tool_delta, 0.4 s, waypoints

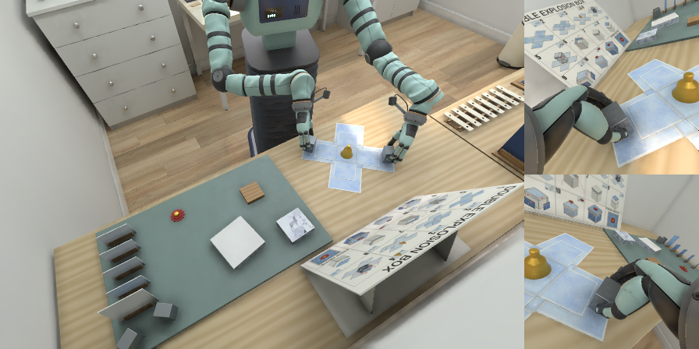R 123 705 654, 31 94 -15, -36 -3 -93, 34, tips 12 14 104, 18 61 105, 3 61 105. L 377 705 591, -34 94 2, 14 3 99, 34, tips 13 -16 104, 17 -62 105, 3 -62 105. Base. Camera 740, -5 80 60, 100 7 0

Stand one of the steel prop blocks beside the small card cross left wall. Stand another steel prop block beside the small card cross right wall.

R508499501501499500485t503525493i500483495m500491497 L509501501500498500485t502473492i499517495m500509497 B500500500
